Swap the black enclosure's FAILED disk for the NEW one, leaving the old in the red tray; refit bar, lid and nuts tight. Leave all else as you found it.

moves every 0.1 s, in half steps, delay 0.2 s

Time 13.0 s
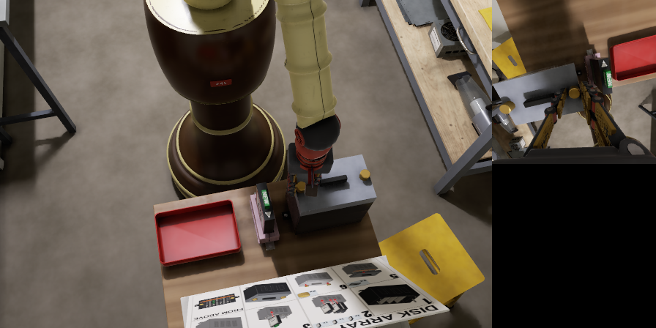C564 R529756360500600500402500522033e504600413

R498496502500630500500
R498498502500630502500
R498496502498630502500
R498498502498630502500
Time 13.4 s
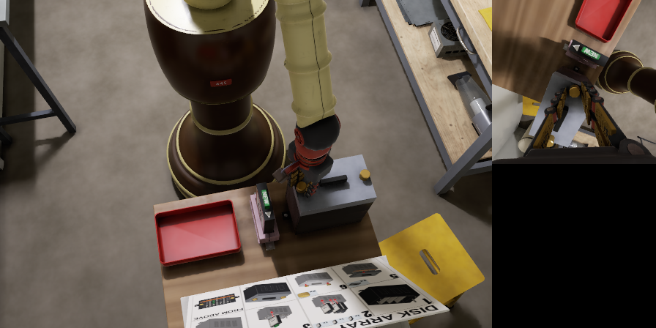C564 R529756360500600500456500590033e504600413

R498496502498630500500
R498496502500630500500
R498496502500630500500
R498498502500630500500
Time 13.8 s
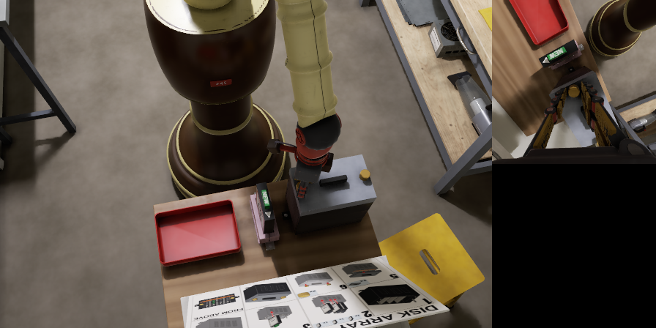C564 R530757360499600500532500595033e504600414

R498498502500630502500
R498496502498630502500
R498496502498630502500
R498498504498630500500
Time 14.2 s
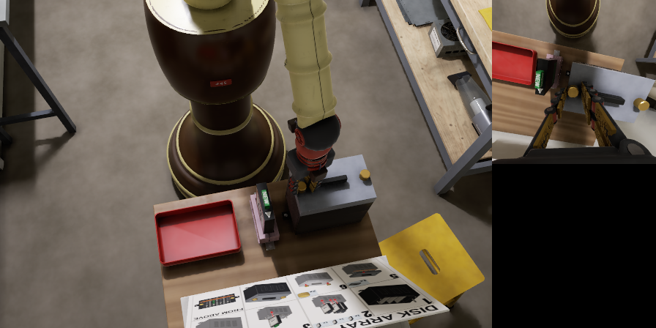C564 R529757360500600500594500533033e504601414

R496498502500630500500
R496498502500630500500
R498496502498630500500
R500496504498630500500
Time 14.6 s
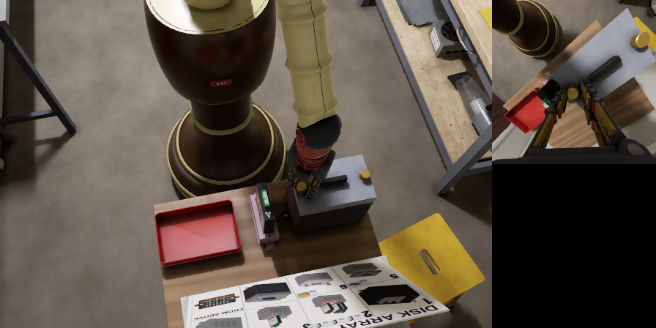C564 R529757360499600500585501447033e504601414

R500496502498630502500
R498496502500630502500
R498496500498630500500
R496496502498630500500
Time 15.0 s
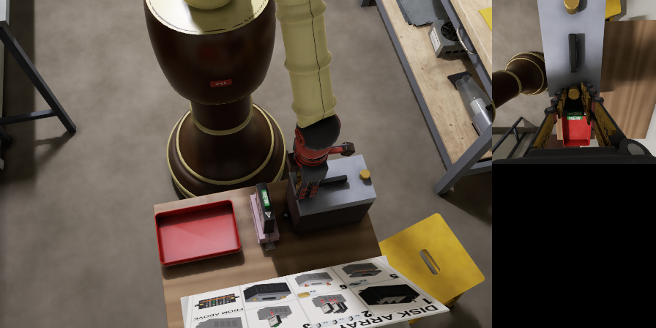C564 R530757360499600500500500400033e504601414

R498498502498618500484
R498498504500574500500
R498498502500530500500
R498496502
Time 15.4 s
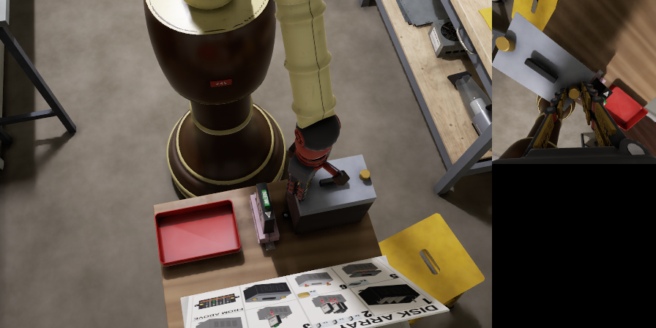C564 R529757360500600500431500428033e504601414

hold
hold
hold
hold
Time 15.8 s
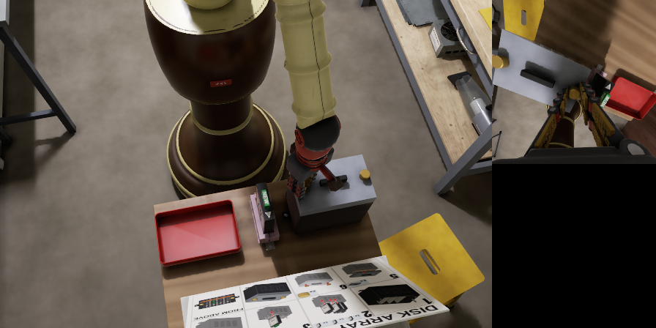C564 R529757360500600500422500438024e504601414

R500496504500500500492
hold
R500496504500488500500
R500496504500444500500
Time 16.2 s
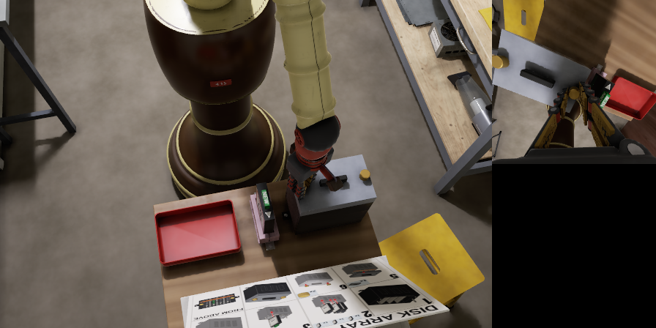C564 R529757360500600500422500438023e504601414

R500496504500400500504
R498496504500374498500
R498496502502368498500
R498496502502368498500
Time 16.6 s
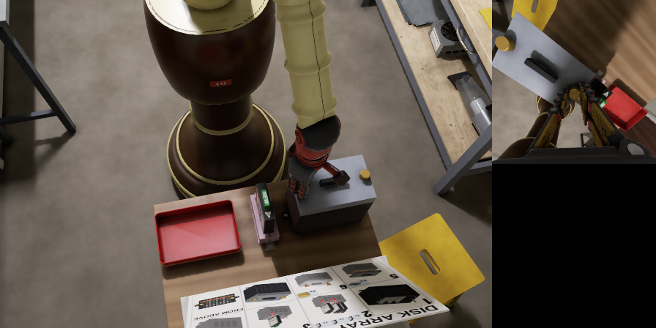C564 R529757360499600500456500410023e504601414

R498494502502370500500
R498494500500370498500
R498494500502370498500
R498494498502370498500
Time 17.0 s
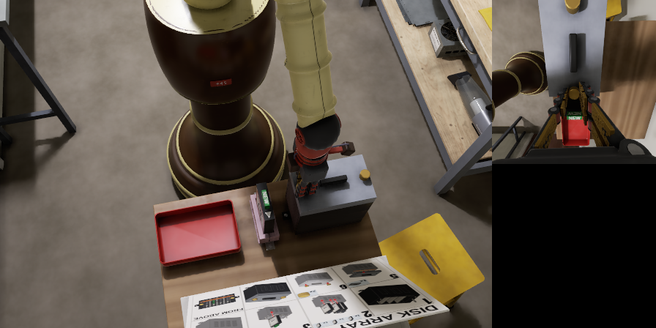C564 R529757360499600500544500410023e504601415

R500494498500370500500
R500494498500370498500
R500494496500370498500
R500494496500370498500
